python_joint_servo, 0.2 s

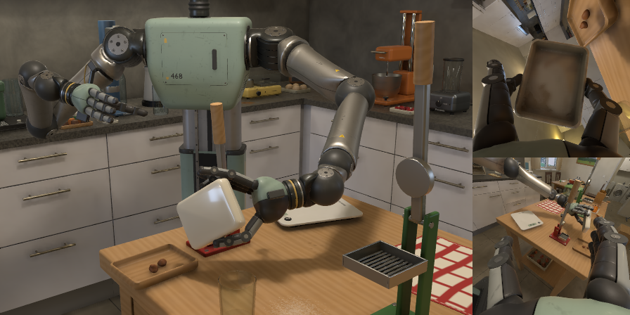R joints 15 45 4 130 -65 18 142, 456 -101 270, 23 95 -21, 96 -18 22, 126, tips 0 -75 145, 23 74 147, 0 74 147, -23 74 147. L joints 68 44 -91 61 5 49 42, 747 173 135, 40 -91 -12, 43 30 -85, 94, tips 0 60 145, 23 -84 143, 0 -52 147, -23 -78 145. Torso joints 779. Camera 1693 364 517, -95 -15 -27, -15 99 -1
right.servo_j([0.264, 0.789, 0.072, 2.262, -1.142, 0.314, 2.474])
right.gripper.move(0.126)
right.move_thumb(0.000, -0.075, 0.145)
right.move_index(0.023, 0.074, 0.147)
right.move_middle(0.000, 0.074, 0.147)
right.move_ring(-0.023, 0.074, 0.147)
left.servo_j([1.190, 0.774, -1.585, 1.063, 0.086, 0.849, 0.737])
left.gripper.move(0.094)
left.move_thumb(0.000, 0.060, 0.145)
left.move_index(0.023, -0.084, 0.143)
left.move_middle(0.000, -0.052, 0.147)
left.move_ring(-0.023, -0.078, 0.145)
torso.move(0.779)

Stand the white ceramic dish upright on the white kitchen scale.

right.servo_j([0.265, 0.789, 0.072, 2.263, -1.142, 0.314, 2.475])
left.servo_j([1.180, 0.872, -1.564, 1.174, 0.044, 0.777, 0.840])
left.gripper.move(0.079)
left.move_thumb(0.000, 0.029, 0.144)
left.move_index(0.023, -0.089, 0.140)
left.move_middle(0.000, -0.009, 0.139)
